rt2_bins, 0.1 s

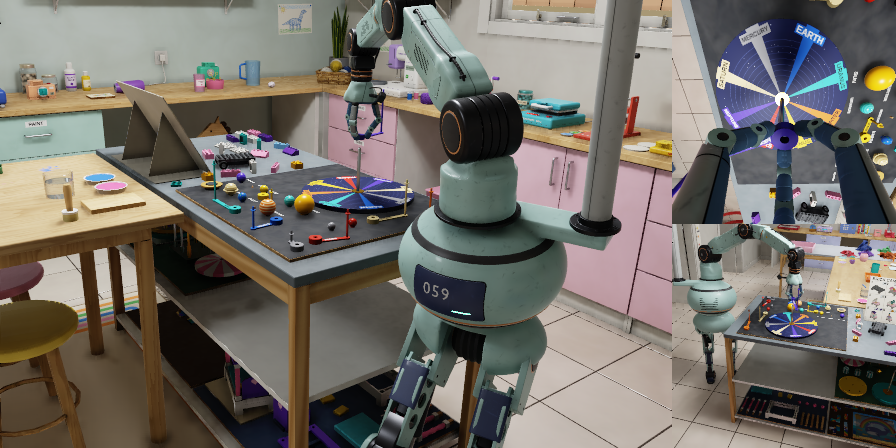R -439 -520 956, 0 1 -100, 64 -77 0, 27, tips 0 -20 146, 19 11 146, -19 11 146. Base. Camera 1093 449 1331, -78 -53 -34, -57 82 2

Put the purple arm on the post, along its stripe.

0 127 128 126 128 128 128 234 128 128 128 128 128 128 128 128 128 128 128 128
